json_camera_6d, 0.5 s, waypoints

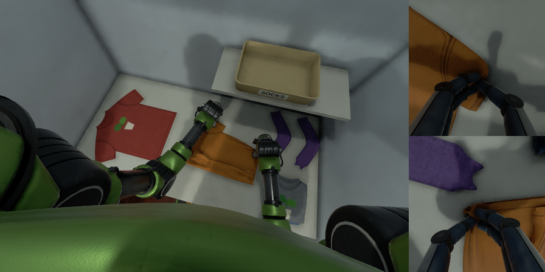R 263 84 913, -1 40 92, -36 85 -38, 0, tips 0 -7 146, 12 5 147, -12 6 147. L 48 -72 981, -1 41 91, 27 -88 40, 0, tips 0 6 145, 12 -4 147, -12 -4 147. Base. Camera 891, 0 -40 -92
{"right": {"position": [0.263, 0.084, 0.913], "rotation": [0.933, 0.334, -0.135, -0.360, 0.854, -0.376], "gripper": 0.000, "thumb": [0.000, -0.007, 0.146], "index": [0.012, 0.005, 0.147], "middle": [-0.012, 0.006, 0.147]}, "left": {"position": [0.048, -0.072, 0.981], "rotation": [-0.964, -0.246, 0.102, 0.267, -0.876, 0.401], "gripper": 0.000, "thumb": [0.000, 0.006, 0.145], "index": [0.012, -0.004, 0.147], "middle": [-0.012, -0.004, 0.147]}, "base": [0.000, 0.000, 0.000]}

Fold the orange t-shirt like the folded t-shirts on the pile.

{"right": {"position": [0.263, 0.076, 0.897], "rotation": [0.933, 0.334, -0.130, -0.358, 0.898, -0.258], "gripper": 0.000, "thumb": [0.000, 0.024, 0.126], "index": [0.012, -0.018, 0.134], "middle": [-0.012, -0.018, 0.134]}, "left": {"position": [0.043, -0.074, 0.949], "rotation": [-0.964, -0.246, 0.102, 0.265, -0.921, 0.285], "gripper": 0.000, "thumb": [0.000, -0.023, 0.126], "index": [0.012, 0.020, 0.133], "middle": [-0.012, 0.019, 0.133]}, "base": [0.000, 0.000, 0.000]}
